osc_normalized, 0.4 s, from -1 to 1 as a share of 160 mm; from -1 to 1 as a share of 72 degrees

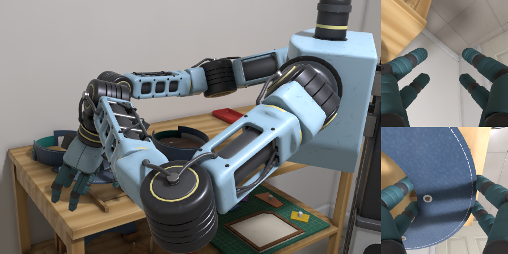R 500 74 873, 0 0 -100, -82 57 0, 63, tips 18 -40 131, 19 39 131, -19 39 131, -19 -40 131. L 492 272 922, 37 3 -93, -19 98 -5, 40, tips 19 28 131, 19 -28 131, -19 -28 131, -19 28 131. Base. Camera 20 945 1365, 30 -89 -34, -94 -34 5

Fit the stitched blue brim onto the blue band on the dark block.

[0.000, 0.000, 0.135, 0.000, 0.000, 0.000, 0.13, 0.000, 0.000, 0.000, 0.000, 0.000, 0.000, 0.000, 0.000, 0.000, 0.000, 0.000, 0.000, 0.000, 0.001, 0.131, 0.000, 0.000, 0.000, 0.28, 0.000, 0.000, 0.000, 0.000, 0.000, 0.000, 0.000, 0.000, 0.000, 0.000, 0.000, 0.000, 0.000, 0.000, 0.000]
